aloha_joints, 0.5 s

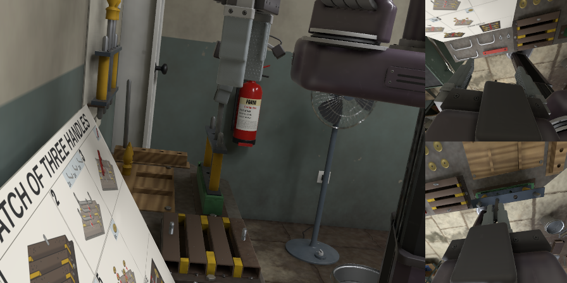R joints -30 -1 57 112 -28 3 35, 307 -54 237, 17 7 -98, 37 -93 0, 12. L joints 65 9 6 141 1 23 -66, 164 409 337, 1 0 -100, 0 -100 0, 94. Torso joints 934. Camera 33 987 386, 25 -94 -23, -95 -29 13
[1.135, 0.160, 0.105, 2.464, 0.016, 0.405, -1.149, 1.00, -0.516, -0.023, 0.992, 1.950, -0.481, 0.047, 0.612, 0.12, 0.934]

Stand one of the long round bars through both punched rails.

[1.135, 0.160, 0.105, 2.464, 0.017, 0.404, -1.150, 1.00, -0.513, -0.091, 1.300, 1.716, -0.529, 0.033, 0.659, 0.00, 0.934]
